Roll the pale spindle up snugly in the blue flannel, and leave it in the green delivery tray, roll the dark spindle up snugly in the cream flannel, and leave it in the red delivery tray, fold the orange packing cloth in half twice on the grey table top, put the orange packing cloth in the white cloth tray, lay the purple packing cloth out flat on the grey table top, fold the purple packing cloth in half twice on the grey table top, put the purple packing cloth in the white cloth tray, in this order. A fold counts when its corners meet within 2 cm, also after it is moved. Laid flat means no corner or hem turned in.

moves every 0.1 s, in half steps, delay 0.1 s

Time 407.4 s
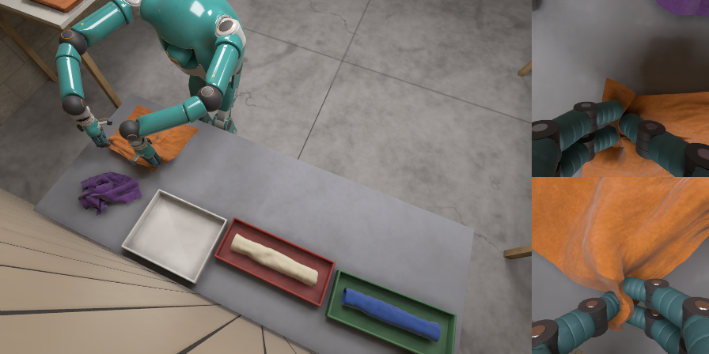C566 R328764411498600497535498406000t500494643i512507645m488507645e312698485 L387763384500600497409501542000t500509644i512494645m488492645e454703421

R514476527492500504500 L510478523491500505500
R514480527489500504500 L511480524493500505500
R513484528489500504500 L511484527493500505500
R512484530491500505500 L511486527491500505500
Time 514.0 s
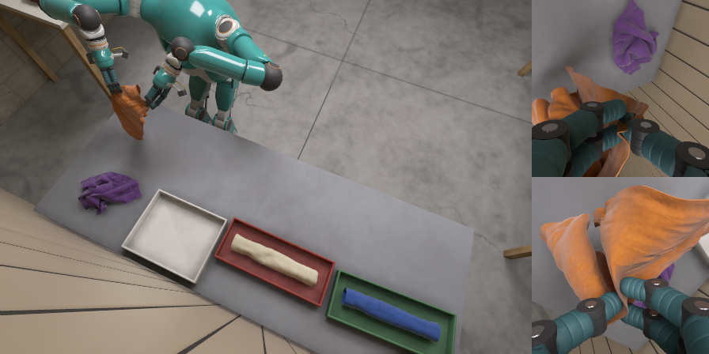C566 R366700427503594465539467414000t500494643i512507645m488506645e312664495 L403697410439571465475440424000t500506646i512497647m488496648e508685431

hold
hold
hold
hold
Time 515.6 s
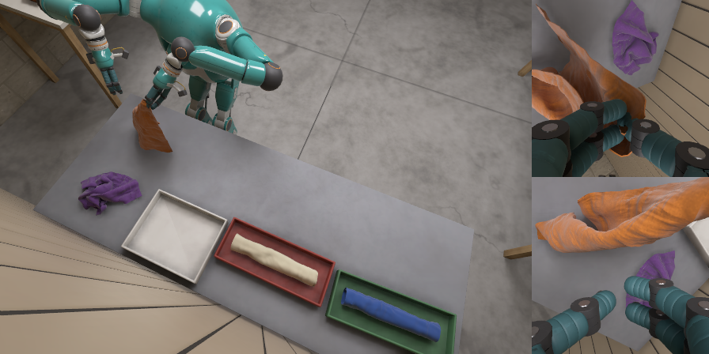C566 R366700427502594465539467414008t500487645i512512646m488512646e312664495 L403698410439571465475440424000t500506646i512497647m488496648e508685431

Rt500497500i500503500
R503500500t500498500
hold
Rt500497500i500503500m500503500
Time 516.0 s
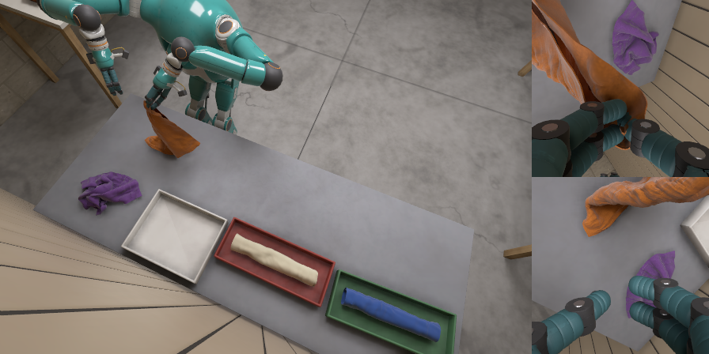C566 R367700427502594465539467414014t500483645i512515647m488515647e312664495 L403697410439571465475440424000t500506646i512497647m488496648e508685431

hold
Rt500498500
R501500498
Rt500497500i500503500m500503500
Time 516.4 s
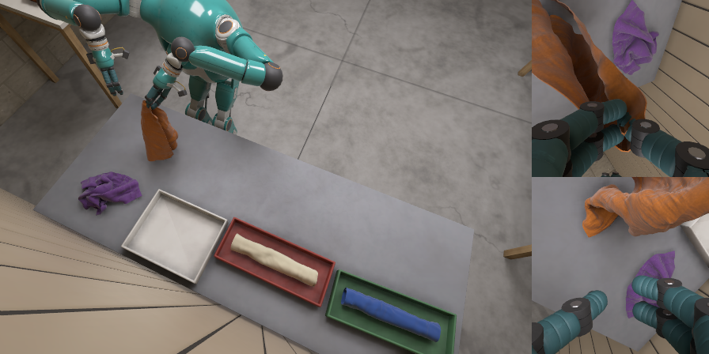C566 R367700427502594465539467414019t500481645i512517647m488517647e312664495 L403698410439571465475440424000t500506646i512497647m488496648e508685431

hold
Rt500498500
hold
Rt500498500i500503500m500503500
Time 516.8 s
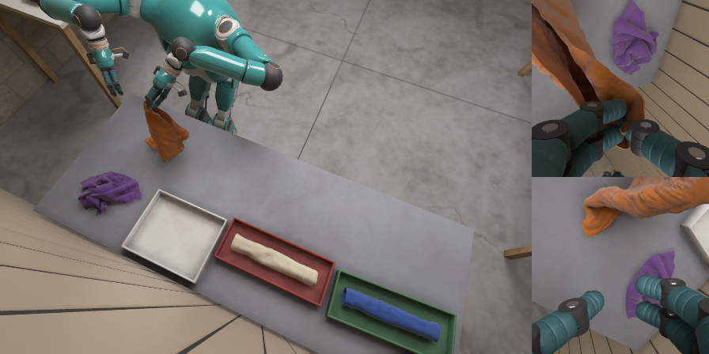C566 R367700427502594465539467414024t500478645i512520647m488520647e312664495 L403698410439571465475440424000t500506646i512497647m488496648e508685431

hold
R503500500t500498500
hold
Rt500498500i500502500m500502500
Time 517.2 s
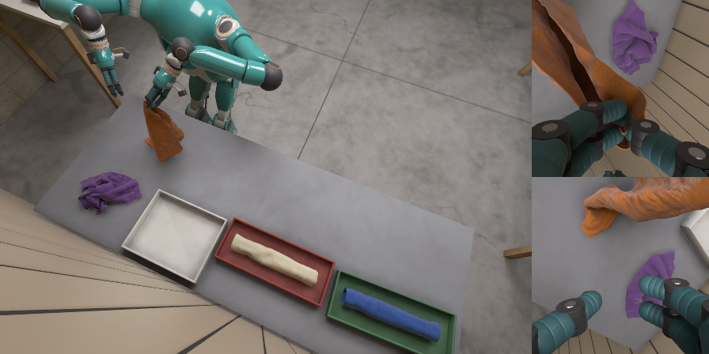C566 R367700427502594465539467414029t500477645i512522647m488522647e312664495 L403698410439571465475440424000t500506646i512497647m488496648e508685431

Rt500498500
hold
hold
Rt500499500i500501500m500502500
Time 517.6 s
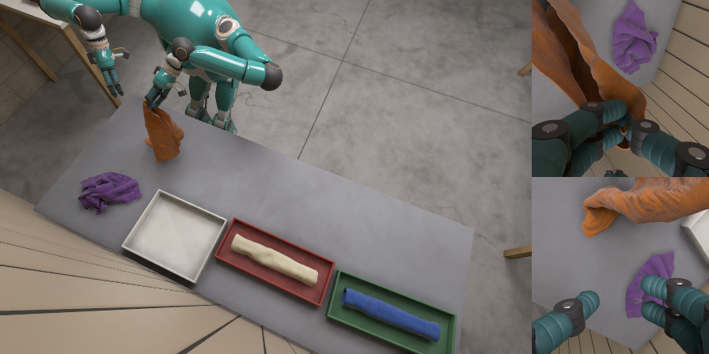C566 R367700427502594465539467414032t500475645i512524647m488524647e312664495 L403698410439571465475440424000t500506646i512497647m488496648e508685431

Rt500499500
Ri500501500
hold
hold
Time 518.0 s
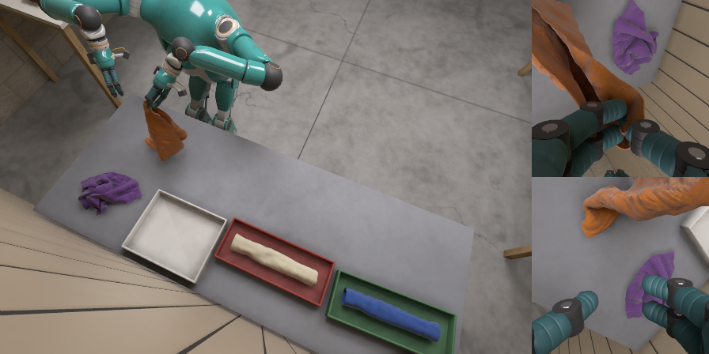C566 R367700427502594465539467414034t500474645i512525647m488526647e312664495 L403698410439571465475440424000t500506646i512497647m488496648e508685431

R501500498
hold
R500500500
hold
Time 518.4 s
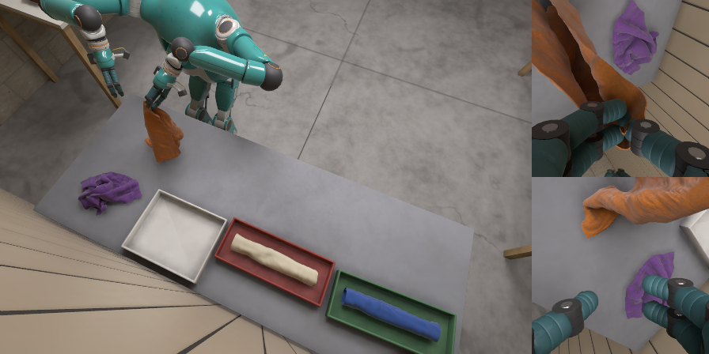C566 R367700427502594465539467414035t500474645i512525647m488526647e313664494 L403698410439571465475440424000t500506646i512497647m488496648e508685431

hold
hold
hold
hold
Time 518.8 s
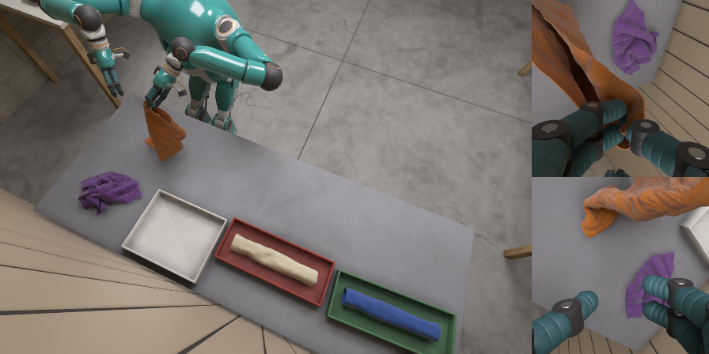C566 R367700427502594465539467414035t500474645i512525647m488526647e313664494 L403698410439571465475440424000t500506646i512497647m488496648e508685431

hold
hold
hold
hold
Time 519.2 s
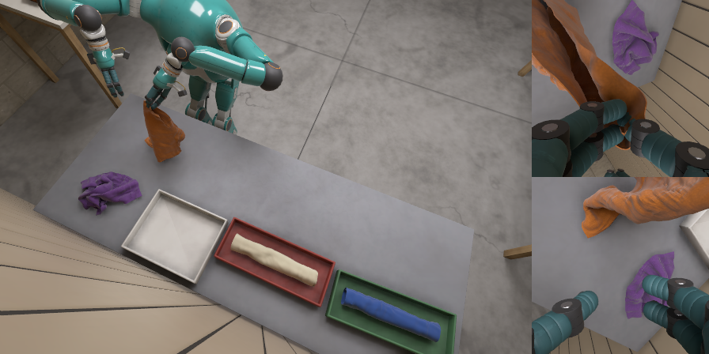C566 R367700427502594465539467414035t500474645i512525647m488526647e312664494 L403698410439571465475440424000t500506646i512497647m488496648e508685431

hold
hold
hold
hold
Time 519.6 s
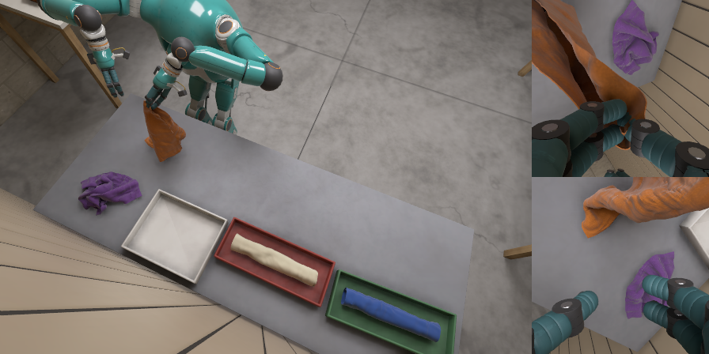C566 R367700427502594465539467414035t500474645i512525647m488526647e312664494 L403698410439571465475440424000t500506646i512497647m488496648e508685431

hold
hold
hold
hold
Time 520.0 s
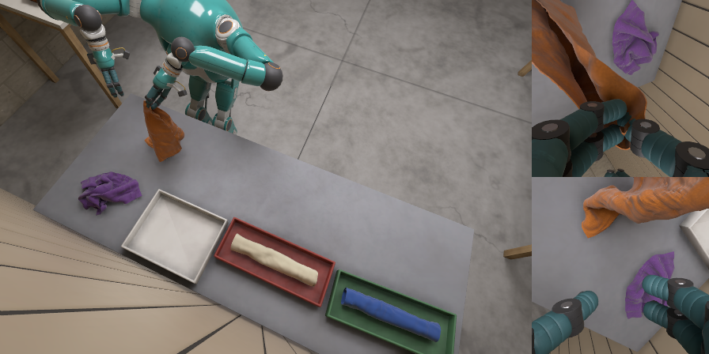C566 R367700427502594465539467414035t500474645i512525647m488526647e312664494 L403698410439571465475440424000t500506646i512497647m488496648e508685431

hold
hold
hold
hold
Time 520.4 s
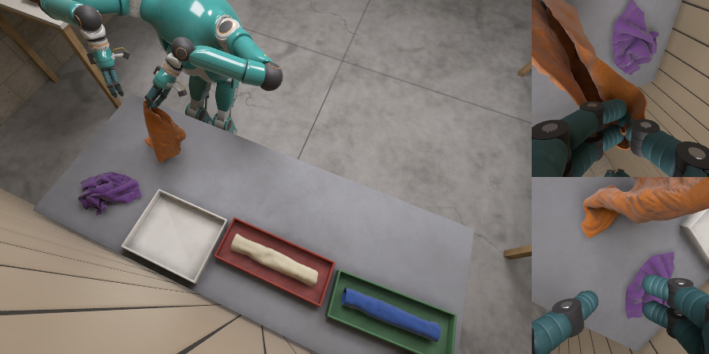C566 R367700427502594465539467414035t500474645i512525647m488526647e312664494 L403698410439571465475440424000t500506646i512497647m488496648e508685431

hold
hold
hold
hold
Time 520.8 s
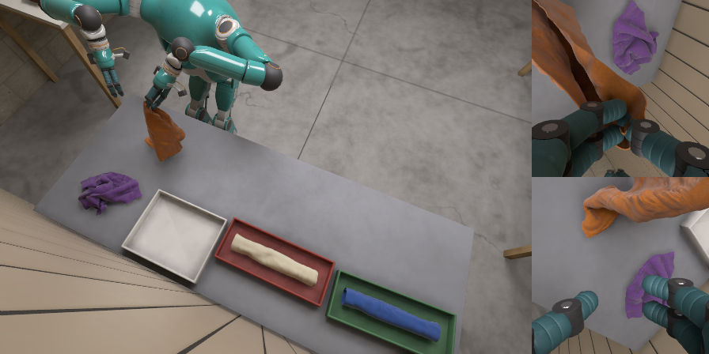C566 R367700427502594465539467414035t500474645i512525647m488526647e312664494 L403698410439571465475440424000t500506646i512497647m488496648e508685431

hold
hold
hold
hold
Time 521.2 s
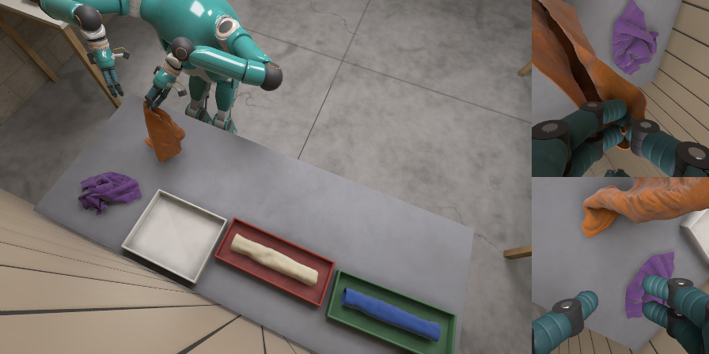C566 R367700427502594465539467414035t500474645i512525647m488526647e312664494 L403698410439571465475440424000t500506646i512497647m488496648e508685431

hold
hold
R496498502497496500500t500499500 L499498502
R489496504496492502500i500501500m500501500 L497494500496500499500
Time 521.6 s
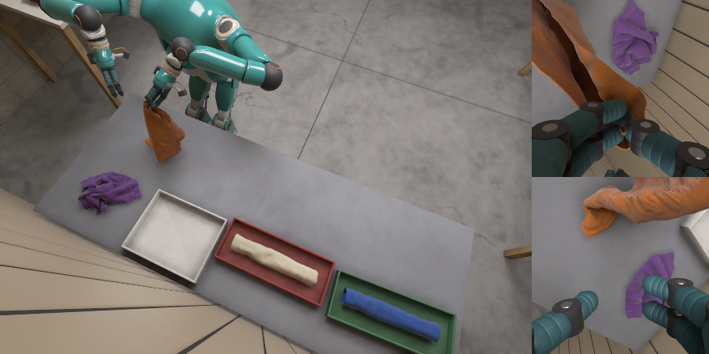C566 R367700427502594465540467414035t500474645i512525647m488526647e312664494 L403698410439571465475440424000t500506646i512497647m488496648e508685431

R478492508495488503500t500499500 L493492499494502498500
R471490510493484505500t500498500i500502500m500502500 L490490500493502497500
R468488510492480507500 L490486500491502495500
R466490511491476508500t500498500i500502500 L490484500488500496500
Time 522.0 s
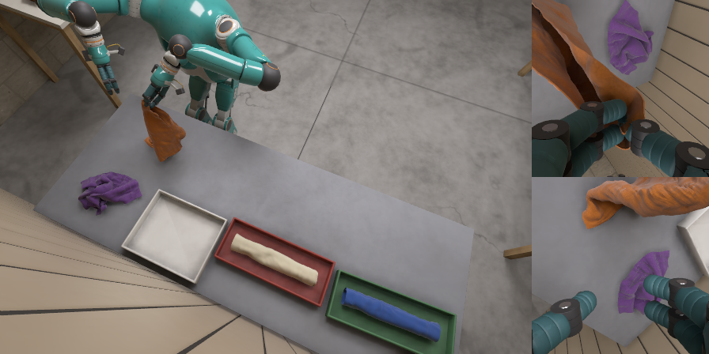C566 R362698428503592461549465420038t500472646i512527647m488527647e308665498 L401696410440570462473437427000t500506646i512497647m488496648e506684431

R464492512491474508500 L490484497488500496500
R466492514489474507500t500498500i500502500m500502500 L488484498488502496500
R467492512489476507500 L488482496488502496500
R470494509491476508500t500498500i500502500m500502500 L488482496491502495500
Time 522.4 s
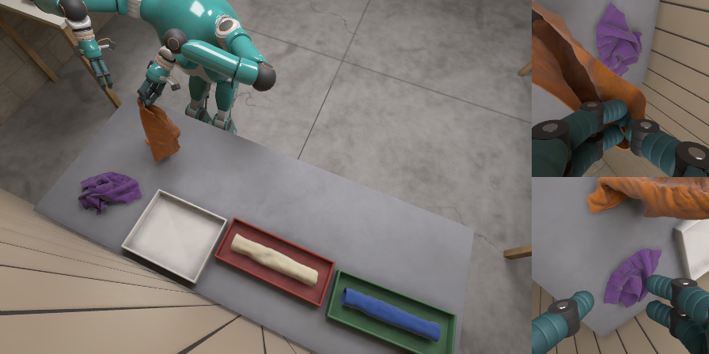C566 R355696431506589455565462434041t500470646i512528647m488529647e302667505 L399692410441569457470432433000t500506646i512497647m488496648e502682429

R472496509491476508500 L491482495491502495500
R474498510491476508500t500498500i500502500m500502500e478504534 L491482495488502496500
R478498508489476507500 L491482495488502496500
R479498506491474505500t500498500i500502500m500502500 L492482494488502496500
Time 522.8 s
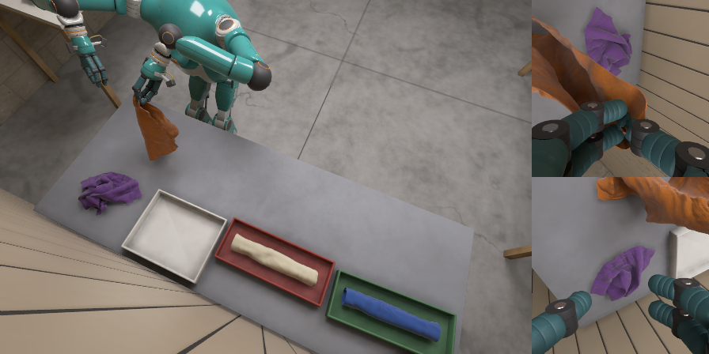C566 R349695433509586450578462450045t500468646i512530647m488530647e296669512 L397688408443567452467428439000t500506646i512497647m488496648e498680428

R483502505492474507500 L493482492489502494500
R487500503491476508500t500498500i500502500m500502500 L492482491488500496500
R492500504489476507500 L492482491488502496500
R495500503488478506500t500498500i500503500m500503500 L493480492489502494500
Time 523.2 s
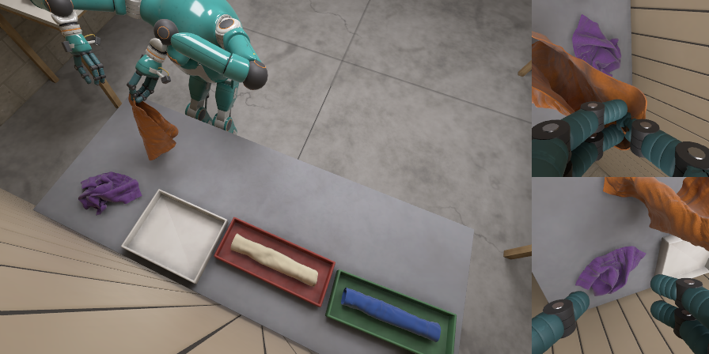C566 R346695434514584447587464466048t500467646i512532647m488532647e292671517 L396684407445565448464425444000t500506646i512497647m488496648e495678427

R497504503484480507500t500498500 L495480491489502494500
R499506502481482508500t500497500i500503500m500503500 L495480491489502494500
R500510500479484506500 L496480489489504491500
R500512500478486505500t500497500i500503500m500503500 L496478489489504491500
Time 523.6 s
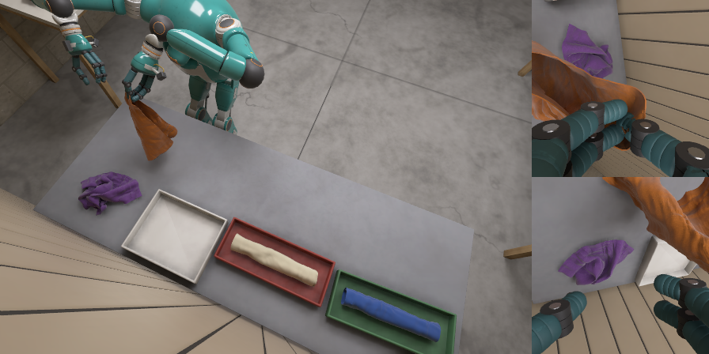C566 R346696434519577439593466486054t500464645i512535647m488535647e289674522 L395680404447563443459423452000t500506646i512497647m488496648e492676426

R500516500478486505500 L494480488489502491500
R500518500478484505500t500497500i500504500m500503500 L494480488489502491500
R500522500478484505500 L494478488489502491500
R502524501478484505500t500497500i500503500m500503500 L496478486489502491500
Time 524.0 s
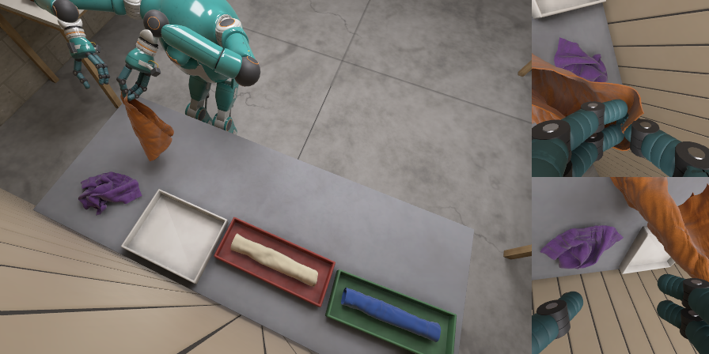C566 R346699434523567429595469502059t500461645i512538647m488538647e286678529 L394675402450562440453422459000t500506646i512497647m488496648e488674426

R503528500478484505500 L496478486489504491500
R501530498478484505500t500497500i500503500m500504500e490518531 L496478486489504491500
R504534498478484505500e493514528 L495476483489502491500
R504534498477486507500t500497500i500503500m500503500 L495478483489502491500
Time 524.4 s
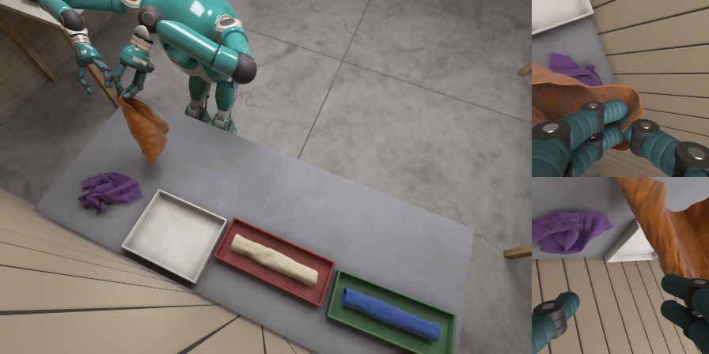C566 R346705433529556422595475518065t500458645i512541647m488541647e283683535 L393670399453561436447423466000t500506646i512497647m488496648e485671426

R505538497477486507500 L495478483489504494500
R507540495478484505500t500497500i500503500m500503500 L495478483489504494500
R507540495478484505500 L497476482489502491500
R508542496478484505500t500497500i500504500m500503500 L497476482489502491500
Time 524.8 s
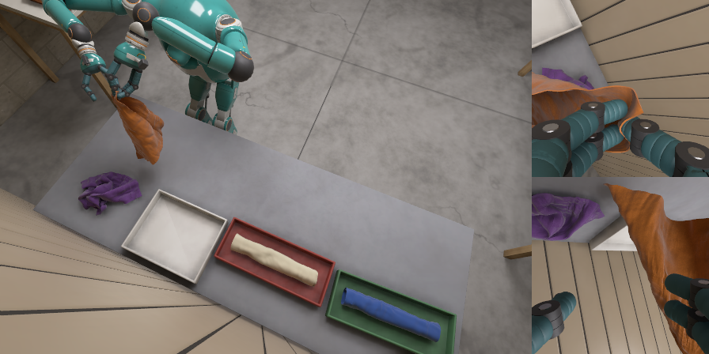C566 R348712433535545418594482530070t500456645i512543647m488543647e282688540 L392666395454558433442423472000t500506646i512497647m488496648e483669427

R511544496478484505500 L497476482489502491500
R512546494478486505500t500497500i500503500m500503500 L498476480489502491500
R511542493481488505500 L498478483491504492500
R511536493483488505500t500498500 L499482486492504494500
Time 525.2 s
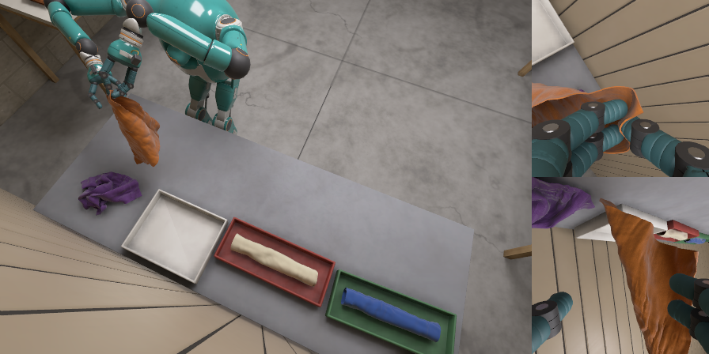C566 R351722432544532416589494544077t500453645i512547647m488546647e281697540 L391660391458556429436426480000t500506646i512497647m488496648e480667427

R508528493486490504500 L500486487493502497500
R505520497490494502500 L499490492494500498500
L501494496
R501502498
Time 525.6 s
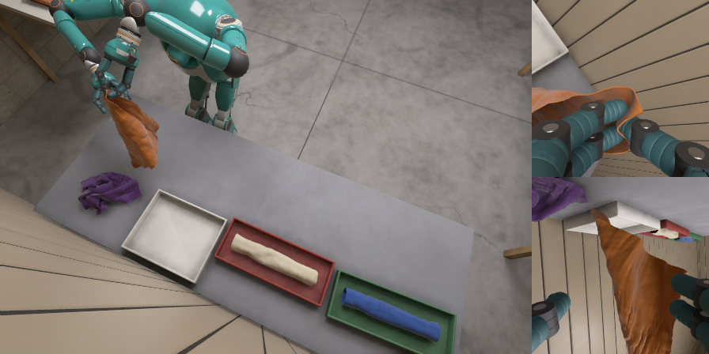C566 R352728431548526416587500550079t500451645i512547647m488547647e281705540 L391658388458554427434427484000t500506646i512497647m488496648e479666427

hold
L500500500
hold
hold
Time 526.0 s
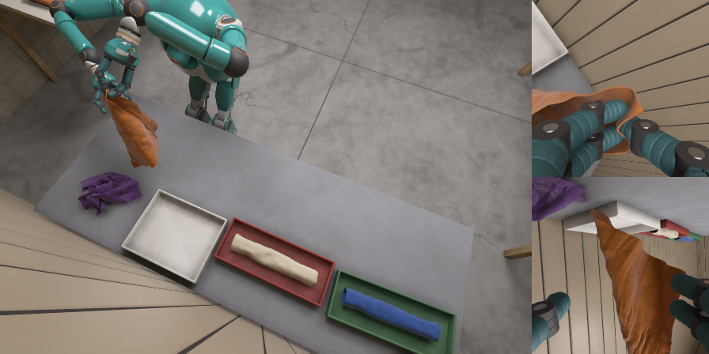C566 R352728431548526416587500550079t500451645i512547647m488547647e281706540 L391657388458554427434427484000t500506646i512497647m488496648e479665427

hold
hold
hold
hold
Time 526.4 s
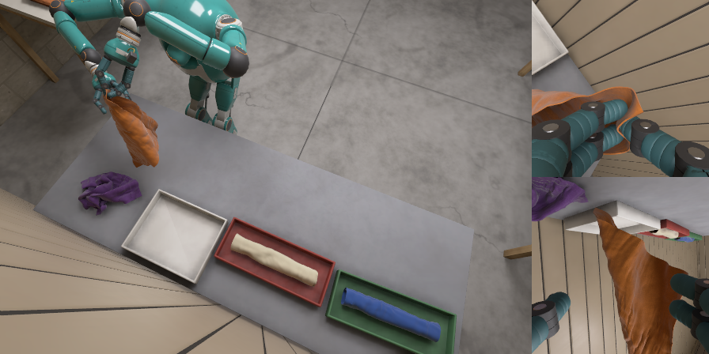C566 R352728431548526416587500550079t500451645i512547647m488547647e281706540 L391657388458554427434427484000t500506646i512497647m488496648e479665427

hold
hold
hold
hold
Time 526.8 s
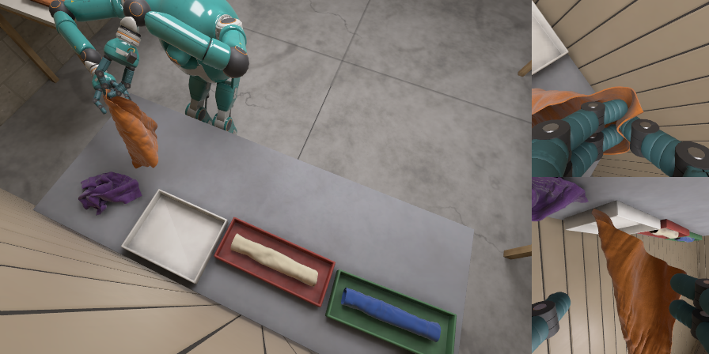C566 R352728431548526416587500550079t500451645i512547647m488547647e281706540 L391657388458554427434427484000t500506646i512497647m488496648e479665427

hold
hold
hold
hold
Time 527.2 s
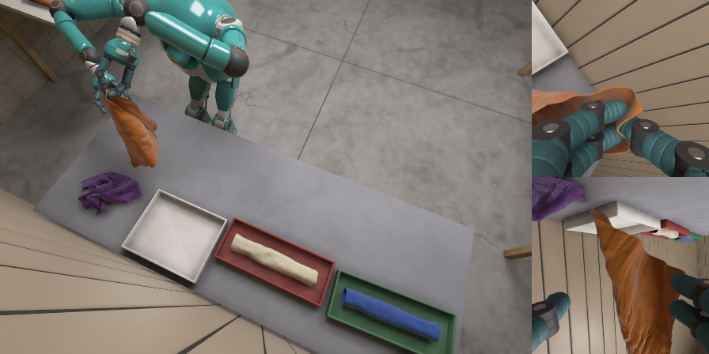C566 R352728431548526416587500550079t500451645i512547647m488547647e281706540 L391657388458554427434427484000t500506646i512497647m488496648e479665427

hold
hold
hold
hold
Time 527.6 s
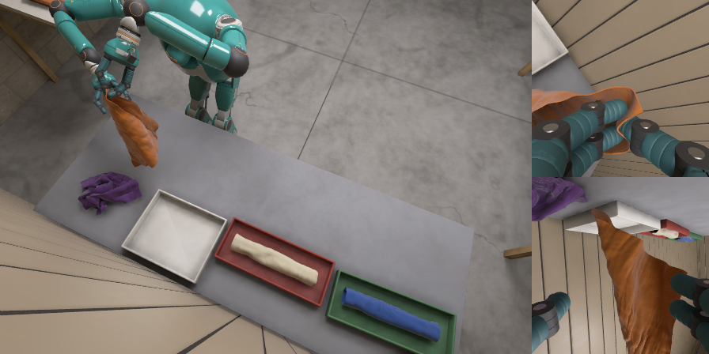C566 R352728431548526416587500550079t500451645i512547647m488547647e281706540 L391657388458554427434427484000t500506646i512497647m488496648e479665427

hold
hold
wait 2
R502500501 L503500500500498500500
R504500501t500499500i500501500m500501500 L504500501502494501500
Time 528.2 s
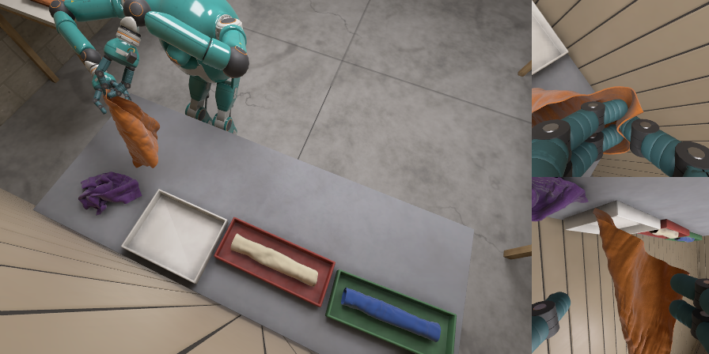C566 R352728431548526416587500550079t500451645i512547647m488547647e281706540 L391657388458554427434427484000t500506646i512497647m488496648e479665427

R509502502 L507498501500488503500
R512502502 L508500499499484504500e499490504
R513502503500502500500i500501500 L511500499499482504500
R515500504t500499500m500501500 L514500499501480506500
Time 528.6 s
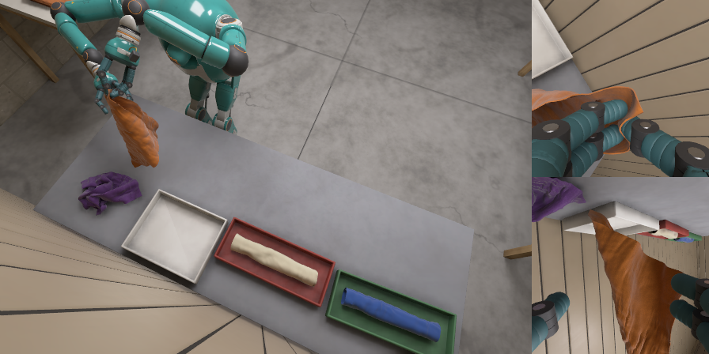C566 R354728431548526416587500550080t500451645i512548647m488548647e281707539 L393657388464553423437425478000t500506646i512497647m488496648e478664428

R516500505500502500500i500501500 L513500500501478506500
R515500504i500501500m500502500 L513500497501478506500
R516502503498502499500 L513500497501478506500
R517502504t500499500i500501500 L514500499501478506500
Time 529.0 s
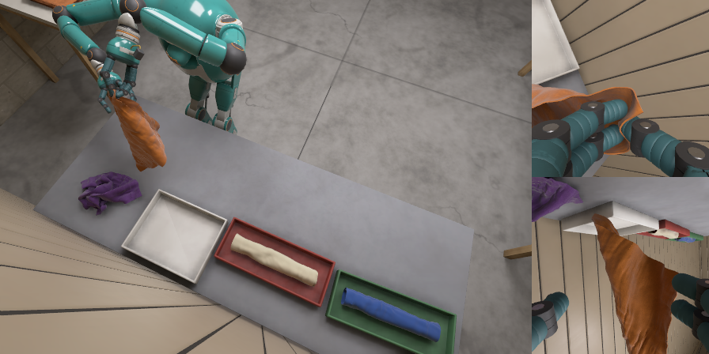C566 R358728432547526416587500549081t500450646i512548647m488549647e282710538 L396657388474552419445423468000t500506646i512497647m488496648e477663428

R516502503500502500500 L514500499501478506500
R516500503i500501500 L514500499499478507500
R516502505500502500500 L513500500499478507500e489484507
R516502505t500499500i500501500m500501500 L513500500501478506500e496476512
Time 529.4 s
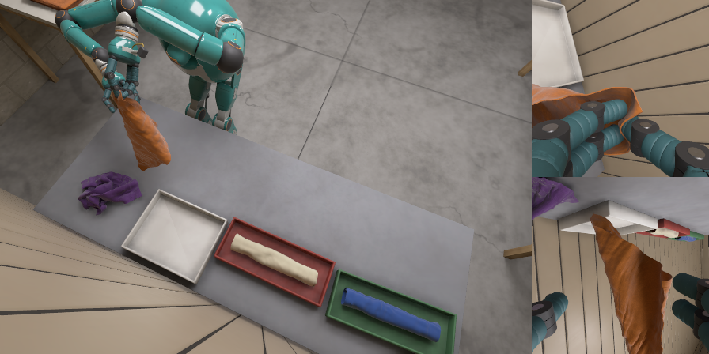C566 R361728433546525415588500548083t500449646i512549647m488549647e282714536 L400657387485551415455420460000t500506646i512497647m488497648e474662429

R515502504500502500500 L514500499501478506500e499472514
R516502503i500501500 L515502497501478506500e499474514
R517502504 L515500497501478506500e496474515
R517502504500502500500t500499500i500502500m500501500 L513500497501478506500e492476514
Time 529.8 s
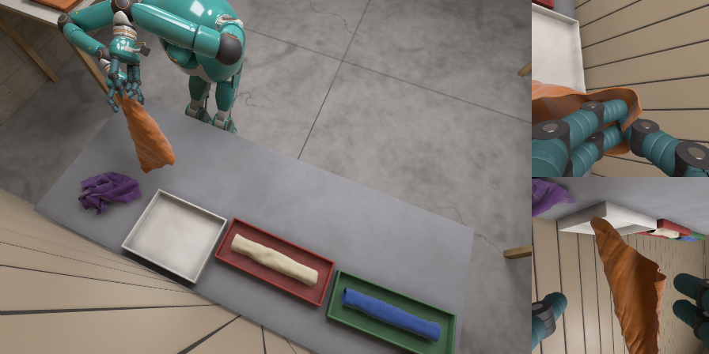C566 R365729433545525414589500547084t500449646i512550647m488550647e284718534 L403657387497551414466419453000t500506646i512497647m488497648e474656431

R515500504 L511498499501478506500e492474517
R515502504 L514500499501478506500e492474517
R516502503500502500500 L514500499501478506500e495476516
R516502503t500499500m500501500 L514498499499478507500e490478515
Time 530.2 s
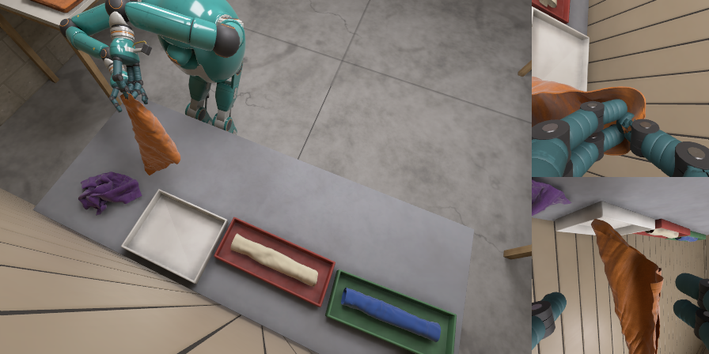C566 R368729434544525414589500545086t500448646i512551647m488551647e285721532 L406657387509551415477418448000t500506646i512497647m488497648e472651435

R516502505 L513502497501478506500e487486510
R516500505500502500500t500499500m500502500 L513500497501478506500e487486510
R516500503 L513498497499478507500e488488508
R516504503t500499500i500501500 L514500499501478506500e488490508
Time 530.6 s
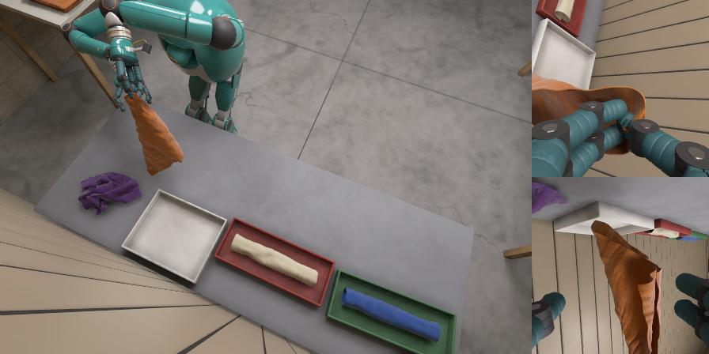C566 R371729435543525413590500544087t500447646i512551647m488551647e286724529 L409657386519552417488417446000t500506646i512497647m488497648e470647437

R516502503 L515500497501478506500e488490508
R515502504500502500500 L514498496499478507500e487488510
R515500504 L511500499501480506500e488488511
R513502503i500501500 L511500499501484506500e490488510
